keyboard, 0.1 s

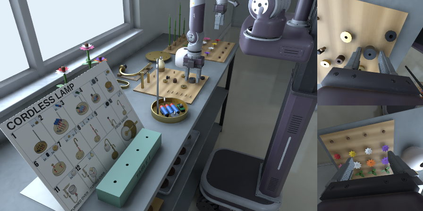R 370 433 1562, 0 100 0, -42 0 -91, 94. L 173 593 1155, 1 100 -1, 91 -1 -42, 48. Base. Camera 1421, 0 55 84, 100 0 0

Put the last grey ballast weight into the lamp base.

L> x20
